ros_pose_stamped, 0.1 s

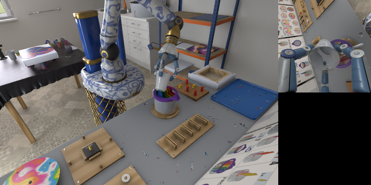R 432 54 205, 28 -61 -74, -30 68 -67, 58, tips 0 -38 146, 30 18 146, -32 20 147. Camera 887 -426 570, -66 49 -56, 63 77 -7
pose: {position: {x: 0.4315, y: 0.0539, z: 0.2047}, orientation: {x: -0.195, y: 0.913, z: -0.349, w: 0.079}}
gripper: {position: 0.0576}
thumb: {thumb_x: 0.0000, thumb_y: -0.0382, thumb_z: 0.1463}
index: {index_x: 0.0297, index_y: 0.0181, index_z: 0.1463}
middle: {middle_x: -0.0316, middle_y: 0.0199, middle_z: 0.1467}

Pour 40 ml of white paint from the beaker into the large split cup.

pose: {position: {x: 0.4315, y: 0.0539, z: 0.2048}, orientation: {x: -0.195, y: 0.913, z: -0.349, w: 0.080}}
gripper: {position: 0.0423}
thumb: {thumb_x: -0.0010, thumb_y: -0.0311, thumb_z: 0.1446}
index: {index_x: 0.0077, index_y: 0.0121, index_z: 0.1393}
middle: {middle_x: -0.0062, middle_y: 0.0111, middle_z: 0.1377}
